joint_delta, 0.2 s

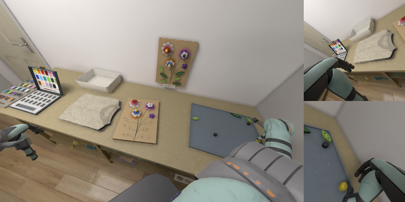R joints -21 32 68 85 38 -93 75, 6 -777 46, 0 0 -100, -36 -93 0, 17, tips 14 19 90, 14 60 92, 5 37 63. L joints 42 47 -16 136 105 -149 115, 419 205 253, 0 0 -100, -100 0 0, 81, tips 13 10 103, 18 -89 104, 3 -90 105. Torso joints 276. Base. Head -30 40. Camera 112 -44 607, 60 -38 -70, -50 -87 4

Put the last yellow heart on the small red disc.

R500499497495496508499501t500500500i500500500m500500500 B500500500
